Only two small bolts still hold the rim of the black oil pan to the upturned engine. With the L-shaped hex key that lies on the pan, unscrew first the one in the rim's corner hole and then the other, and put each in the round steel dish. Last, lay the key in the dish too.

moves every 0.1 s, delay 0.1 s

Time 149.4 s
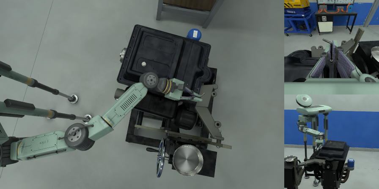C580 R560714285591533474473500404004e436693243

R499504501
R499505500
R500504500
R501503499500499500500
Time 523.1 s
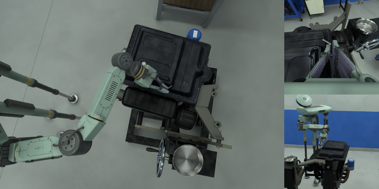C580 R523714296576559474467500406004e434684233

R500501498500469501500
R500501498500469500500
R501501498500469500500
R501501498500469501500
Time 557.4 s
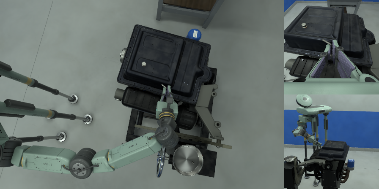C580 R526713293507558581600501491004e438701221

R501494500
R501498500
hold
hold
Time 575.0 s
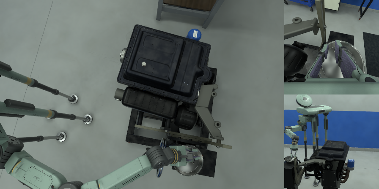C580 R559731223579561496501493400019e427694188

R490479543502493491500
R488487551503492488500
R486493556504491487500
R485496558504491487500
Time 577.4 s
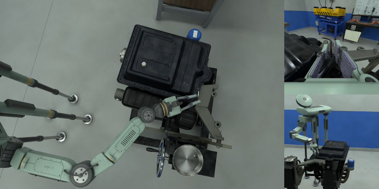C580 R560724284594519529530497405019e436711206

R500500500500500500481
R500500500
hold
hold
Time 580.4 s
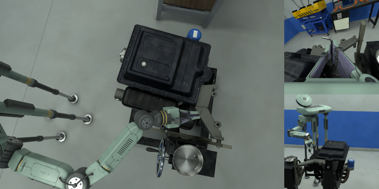C580 R556717262593537505491535407004e433705198

R495505460520522515500
R495506460521522515500
R494505461521522515500
R494505461521522515500
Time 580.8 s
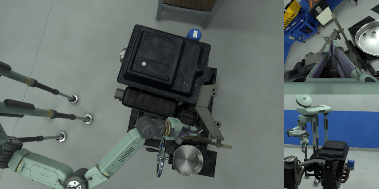C580 R553719244582557491454556431004e433705197

R494505462521522515500
R494505462520521515500
R494506462520521515500
R494507462520521515500
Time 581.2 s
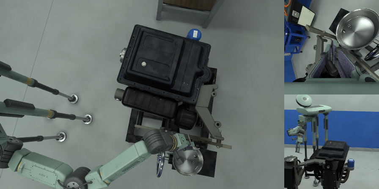C580 R550721228564576489425558469004e433703199

R494513465517518513500
R495518469514515510500
R496525472511512508500
R497528477508509506500
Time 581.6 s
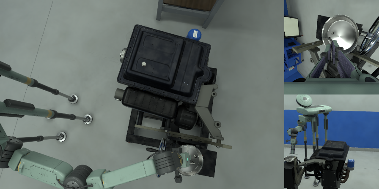C580 R548729215549587495413549500004e434703200

R498527485505505503500
R499524492502503501500
R500518497501501501500
R500513499
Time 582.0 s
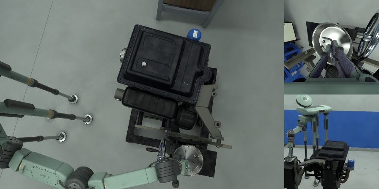C580 R547739210546589496412546507004e433708197

R499507500500500500500
hold
hold
hold
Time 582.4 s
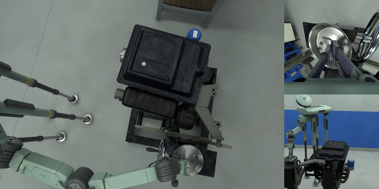C580 R547741210546589496412546507004e433709197

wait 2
R500501500
R501502500
R501504500
R500504500
hold
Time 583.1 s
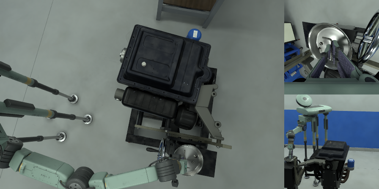C580 R547742210546589496411546507004e433709197

R500502500
R500503501
R500503500
R500502500
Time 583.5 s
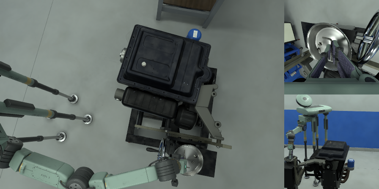C580 R547743210546589496412546507004e433710196

R500502500
R500502500
R500503500
hold
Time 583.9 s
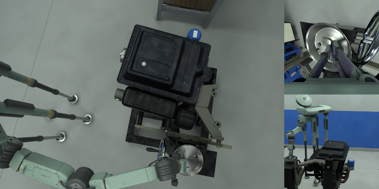C580 R547744210546589496412546507004e433710196

R500500500
hold
hold
hold
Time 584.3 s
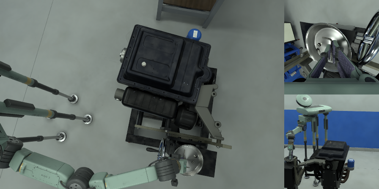C580 R547744210546589496412546507004e433710196

hold
hold
R500500500500500500510
R500499500500500500508
hold
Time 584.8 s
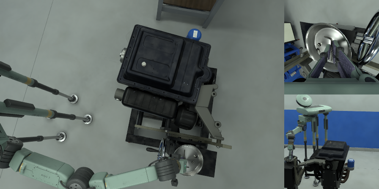C580 R547743210546589496412546507012e433710196

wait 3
R500500500
hold
hold
R500496500
R499490500
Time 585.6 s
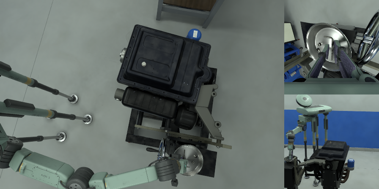C580 R547743210546589496411546507014e433710196

R497480501499498499500
R494473500497496498540
R488468500494493496540
R483467500491490494540
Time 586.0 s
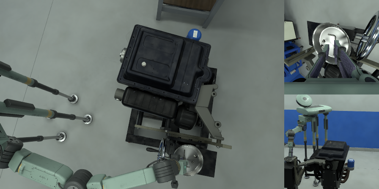C580 R544732210549587495413549500017e431706192

R478467500488486492540
R475469501486483491540
R472470501484481490540
R472471501484480490540
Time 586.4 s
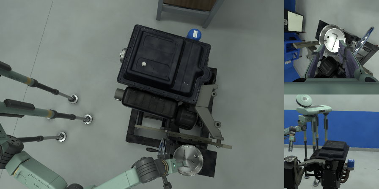C580 R534719211562578491424557469050e422705177

R473472502484480490540
R474474502485481490540
R477477502487484492540
R483482501491488494540
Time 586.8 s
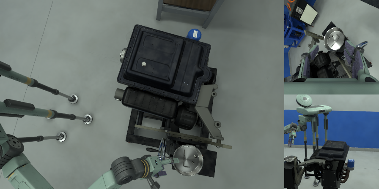C580 R523708212574567493444555439086e412703165

R492490501495493497534
hold
R500500500500500500500
hold
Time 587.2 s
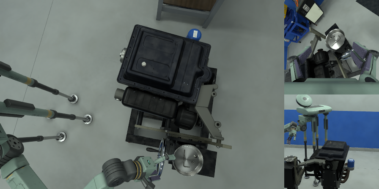C580 R521705212576564494449554433120e410703163

hold
hold
hold
hold
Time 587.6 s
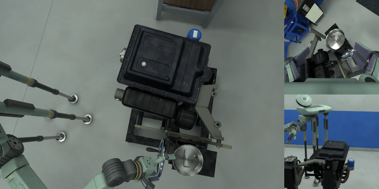C580 R521705212576564494449554433120e410703163

hold
hold
hold
hold
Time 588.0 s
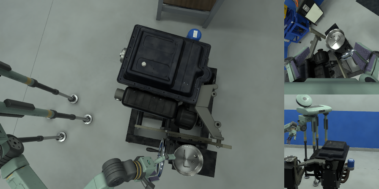C580 R521705212576564494449554433120e410703163

done
